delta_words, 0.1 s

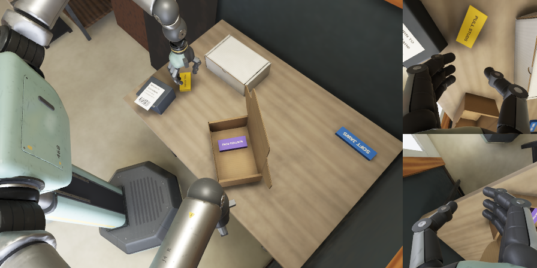R -42 827 86, 0 100 0, -34 0 94, 45, tips 0 -32 144, 23 31 147, 0 31 147, -23 30 147. L -152 832 626, 0 100 -1, 92 0 40, 51, tips 0 35 145, 23 -33 147, 0 -34 147, -23 -33 147. Base. Camera 967, -10 91 40, 99 11 0

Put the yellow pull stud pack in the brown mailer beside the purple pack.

R right 0 open 1t500500500i500500500m500500500r500500499 L left 20 down 2 away 34 cw 16 open 1t500500500i500500500m500500500r500500500 B500500500
